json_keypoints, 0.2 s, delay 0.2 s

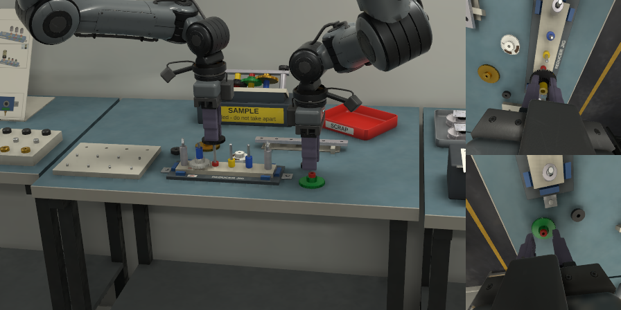R 331 -201 54, 0 0 -100, 100 0 0, 34. L 353 9 96, 0 0 -100, -100 0 0, 18. Base. Camera -1122 -388 693, 89 22 -39, 22 -98 -4
{"right": {"points": [331.3, -201.1, 173.6, 304.2, -201.4, 53.6, 357.9, -201.3, 53.5]}, "left": {"points": [353.3, 8.2, 215.7, 334.5, 8.5, 95.7, 372.3, 8.6, 95.7]}, "base": [0.0, 0.0, 0.000]}

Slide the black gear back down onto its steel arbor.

{"right": {"points": [331.3, -202.4, 167.5, 304.5, -202.6, 47.5, 358.1, -202.5, 47.5]}, "left": {"points": [353.3, 8.3, 215.7, 343.4, 8.5, 95.7, 363.5, 8.6, 95.7]}, "base": [-0.1, 0.1, 0.000]}
